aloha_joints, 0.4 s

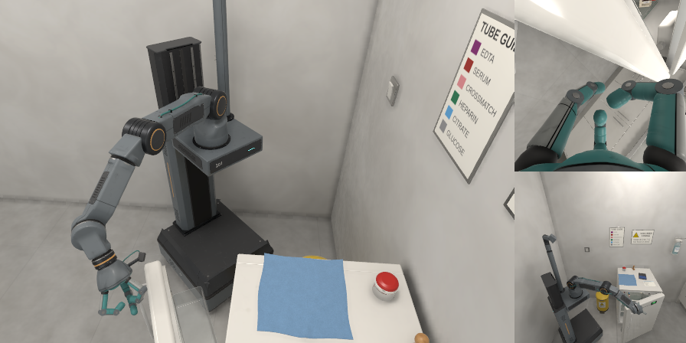R joints 64 75 49 32 59 -87, 513 -591 832, 62 4 -78, 73 -39 56, 9, tips 0 0 147, 16 9 108, -16 9 108. Torso joints 541. Camera 1100 -665 1713, -59 53 -62, 66 75 2
[1.111, 1.307, 0.849, 0.560, 1.032, -1.522, 0.07, 0.000, 0.000, 0.147, 0.016, 0.009, 0.108, -0.016, 0.009, 0.108, 0.541]

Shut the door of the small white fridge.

[1.082, 1.235, 1.042, 0.701, 0.916, -1.598, 0.07, 0.000, 0.000, 0.146, 0.017, 0.010, 0.108, -0.017, 0.010, 0.108, 0.541]
